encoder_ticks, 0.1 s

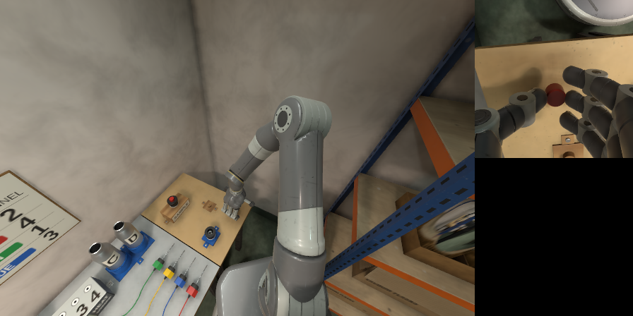R joints 18 39 29 126 -46 29 -100, 467 64 801, -3 3 -100, -68 73 5, 19, tips 0 -20 175, 30 18 177, 0 23 179, -30 19 177. Torso joints 754. Base. Camera 21 140 1628, 71 -14 -69, -19 -98 0
2257,2486,2375,3485,1528,2381,915,19,0,-20,175,30,18,177,0,23,179,-30,19,177,754,0,0,2048

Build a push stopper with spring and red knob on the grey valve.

2236,2434,2417,3519,1558,2405,941,4,0,-13,173,30,19,177,0,14,176,-30,18,177,754,0,0,2048
